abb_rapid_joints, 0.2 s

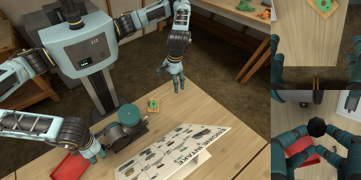R joints 112 42 -115 99 105 -78 48, 487 -178 152, 0 0 -100, 100 7 0, 25, tips 18 -19 130, 19 22 131, -19 6 126, -19 -6 126. L joints 131 64 -122 118 107 -88 48, 410 264 215, 0 0 -100, -100 1 0, 112, tips 19 66 131, 19 -66 131, -19 -66 131, -19 66 131. Torso joints 653. Base. Camera 706 -87 723, -54 28 -79, 54 84 -7
T_ROB_R: MoveAbsJ [111.5,41.6,-115.0,99.1,104.5,-77.5,48.3], vmax, fine, tool0;
T_ROB_R: g_MoveTo 24.6;
T_ROB_R: Set_thumb [18.4,-19.0,130.5];
T_ROB_R: Set_index [18.6,21.7,131.1];
T_ROB_R: Set_middle [-18.6,5.9,126.0];
T_ROB_R: Set_ring [-18.6,-6.4,126.2];
T_ROB_L: MoveAbsJ [131.0,64.3,-122.1,118.0,107.3,-87.6,48.1], vmax, fine, tool0;
T_ROB_L: g_MoveTo 111.7;
T_ROB_L: Set_thumb [18.6,66.1,131.0];
T_ROB_L: Set_index [18.6,-66.1,131.0];
T_ROB_L: Set_middle [-18.6,-66.1,131.0];
T_ROB_L: Set_ring [-18.6,66.1,131.0];
Set_torso [653.4];
Set_base [0.0,0.0,0.0];

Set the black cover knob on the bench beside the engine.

T_ROB_R: MoveAbsJ [107.3,42.4,-120.5,97.7,100.7,-69.6,70.5], vmax, fine, tool0;
T_ROB_R: g_MoveTo 9.7;
T_ROB_R: Set_thumb [18.4,-5.2,125.5];
T_ROB_R: Set_index [16.6,-1.2,122.1];
T_ROB_R: Set_middle [-18.6,0.2,123.3];
T_ROB_R: Set_ring [-18.6,-0.8,123.5];
T_ROB_L: MoveAbsJ [130.9,64.2,-122.1,118.0,107.3,-87.6,48.1], vmax, fine, tool0;
Set_base [0.1,0.0,0.0];
